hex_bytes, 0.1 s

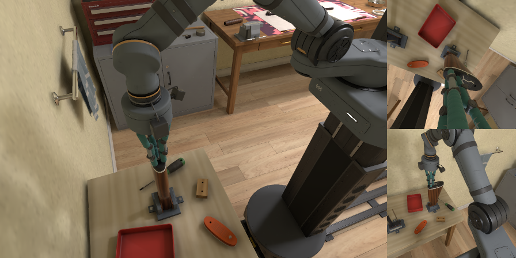R -95 490 379, 1 100 0, -100 1 1, 14. Base. Camera 777, 0 71 70, 100 0 0

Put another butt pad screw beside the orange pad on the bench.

80080080080780DAC7E3A800800800
